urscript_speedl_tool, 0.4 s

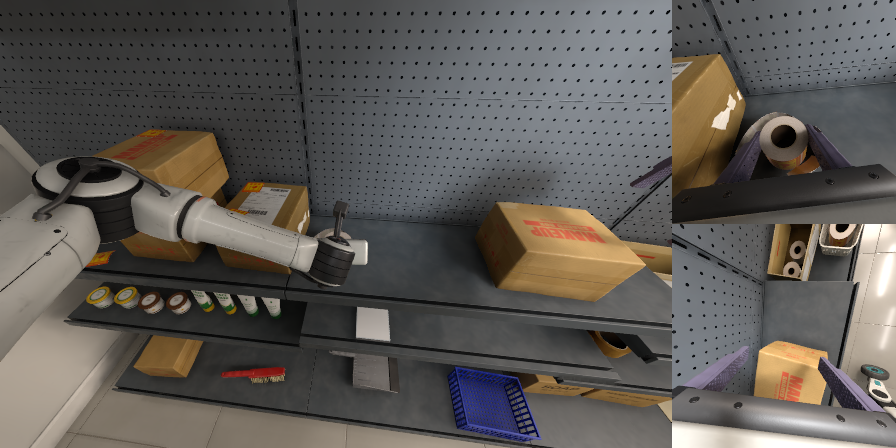R 636 266 348, 0 95 32, -16 31 -94, 128. L 4 435 419, 4 64 77, 100 -2 -4, 77. Base. Head 5 41. Camera 1373, 0 66 75, 100 0 0

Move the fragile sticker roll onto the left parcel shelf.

speedl(in_tool([0.000, 0.000, 0.000, 0.00, 0.00, 0.00]), a=5) # right
rq_move(0) # right
speedl(in_tool([0.069, -0.001, -0.059, 0.00, 0.00, 0.00]), a=5) # left
rq_move(110) # left
set_base([0.000, 0.000, 0.000])
set_head([0.00, 0.00])
